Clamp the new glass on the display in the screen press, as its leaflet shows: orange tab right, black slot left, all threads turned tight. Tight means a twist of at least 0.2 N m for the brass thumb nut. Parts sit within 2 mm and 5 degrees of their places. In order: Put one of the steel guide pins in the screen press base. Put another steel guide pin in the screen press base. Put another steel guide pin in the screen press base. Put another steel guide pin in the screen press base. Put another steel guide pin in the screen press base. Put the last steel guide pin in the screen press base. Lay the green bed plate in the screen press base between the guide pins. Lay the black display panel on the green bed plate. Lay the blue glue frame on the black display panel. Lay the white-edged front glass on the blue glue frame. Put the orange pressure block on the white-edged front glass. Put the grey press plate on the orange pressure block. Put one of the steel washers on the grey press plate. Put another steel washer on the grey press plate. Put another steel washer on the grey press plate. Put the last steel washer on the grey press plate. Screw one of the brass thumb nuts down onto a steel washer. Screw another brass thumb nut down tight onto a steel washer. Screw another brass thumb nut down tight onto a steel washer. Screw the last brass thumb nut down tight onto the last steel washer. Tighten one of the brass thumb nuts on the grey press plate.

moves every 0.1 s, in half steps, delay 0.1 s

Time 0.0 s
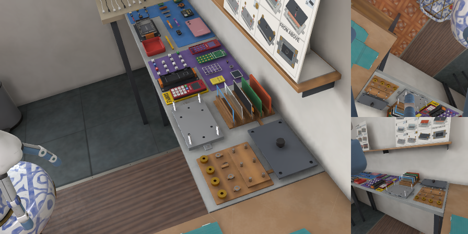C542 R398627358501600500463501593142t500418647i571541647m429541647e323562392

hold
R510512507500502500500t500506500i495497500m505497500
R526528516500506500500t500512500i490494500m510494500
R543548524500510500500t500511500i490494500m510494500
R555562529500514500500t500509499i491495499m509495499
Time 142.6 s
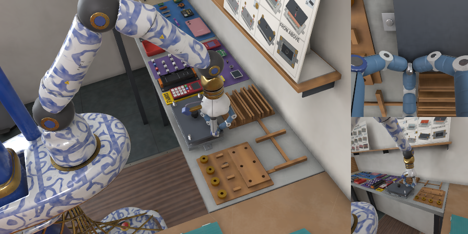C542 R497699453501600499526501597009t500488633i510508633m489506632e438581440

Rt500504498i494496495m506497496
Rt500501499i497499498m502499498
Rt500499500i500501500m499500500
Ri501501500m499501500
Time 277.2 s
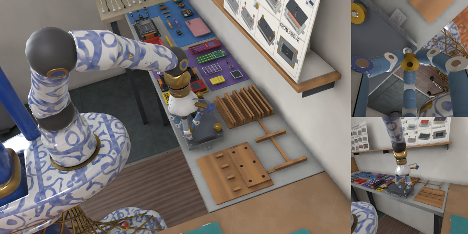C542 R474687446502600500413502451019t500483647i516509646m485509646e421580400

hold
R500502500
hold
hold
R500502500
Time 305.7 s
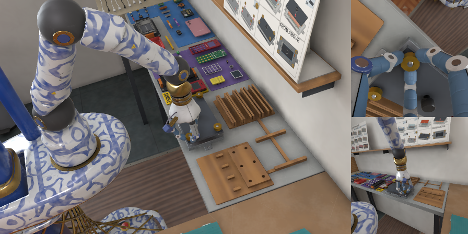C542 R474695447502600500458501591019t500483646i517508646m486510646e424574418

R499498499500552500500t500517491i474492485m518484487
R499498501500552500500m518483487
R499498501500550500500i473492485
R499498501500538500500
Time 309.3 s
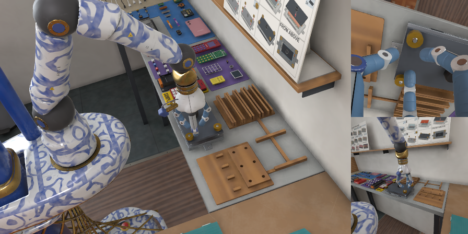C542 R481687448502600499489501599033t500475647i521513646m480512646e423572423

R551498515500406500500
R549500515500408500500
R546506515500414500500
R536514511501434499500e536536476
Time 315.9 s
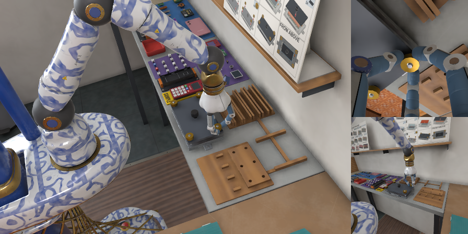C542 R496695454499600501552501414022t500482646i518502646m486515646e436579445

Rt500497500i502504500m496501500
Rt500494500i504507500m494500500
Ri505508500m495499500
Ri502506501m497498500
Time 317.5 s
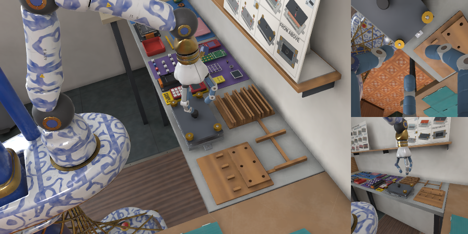C542 R482662450500600501552501414049t500467646i528516647m471517646e410565441

R497492500
hold
R500500500
hold
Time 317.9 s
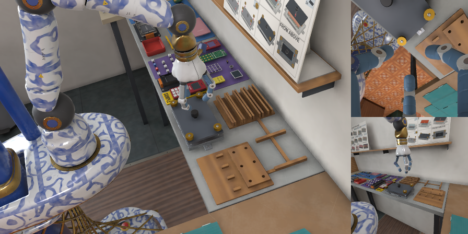C542 R482661450500600501552501414049t500467646i528516647m471517646e408565441

hold
hold
hold
hold
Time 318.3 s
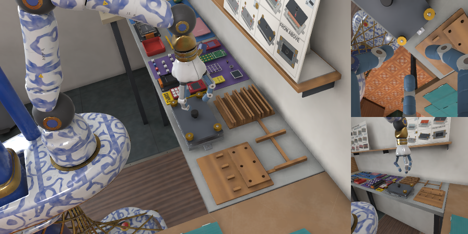C542 R482661449500600501552501414049t500467646i528516647m471517646e408565441

hold
hold
hold
hold
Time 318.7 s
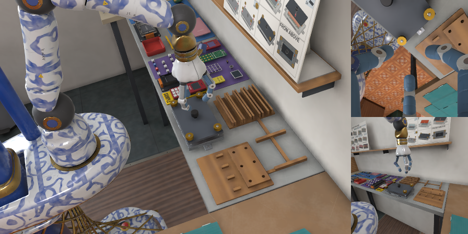C542 R482661449500600501552501414049t500467646i528516647m471517646e408565441

done
